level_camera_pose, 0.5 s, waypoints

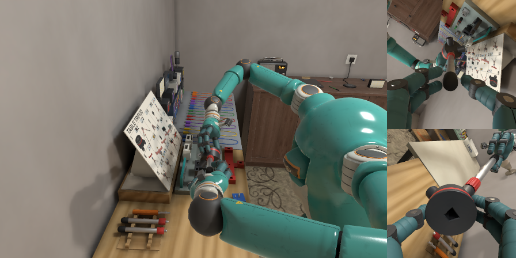R 64 492 742, -8 39 -92, -52 -80 -30, 56, tips 0 -39 145, 12 35 146, -12 35 146. L 47 424 553, 7 33 94, -87 49 -11, 25, tips 0 22 145, 12 -21 146, -12 -21 146. Base. Camera 747, 1 47 88, 100 -1 0
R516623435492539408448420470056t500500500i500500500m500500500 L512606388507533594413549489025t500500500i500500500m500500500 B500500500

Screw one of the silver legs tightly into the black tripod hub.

R516623435492539408448420470042t500538487i500470490m500469490 L512606388507533594501594467025
